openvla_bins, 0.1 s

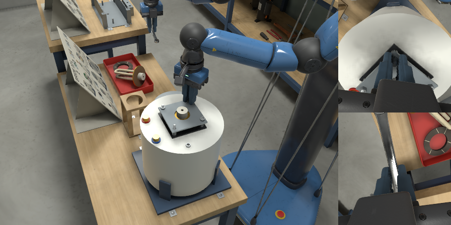R -79 -387 1502, -1 72 70, -97 17 -18, 13. L 65 -45 1040, 0 72 69, 81 41 -42, 12. Base. Camera 1691, 1 -72 -69

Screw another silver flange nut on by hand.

128 128 128 128 128 128 0 128 128 128 128 128 128 73 128 128 128
